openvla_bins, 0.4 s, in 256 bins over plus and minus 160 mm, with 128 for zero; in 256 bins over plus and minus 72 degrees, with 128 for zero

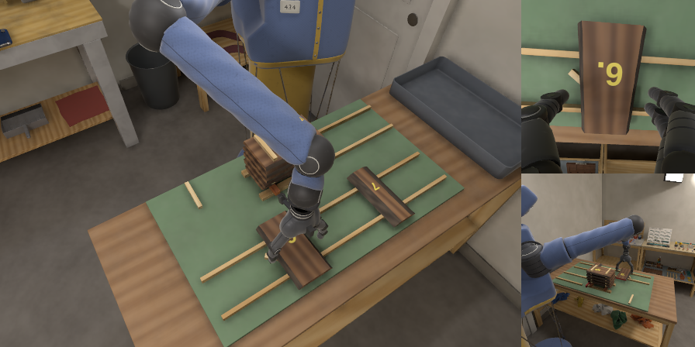R 99 196 1049, 0 60 80, 84 -43 33, 134, tips 0 -79 177, 15 78 178, -15 78 179. Base. Camera 1032, 1 -60 -80

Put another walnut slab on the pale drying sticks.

127 142 149 128 128 128 225 128 128 128 128 128 128 128 128 128 128 128 128
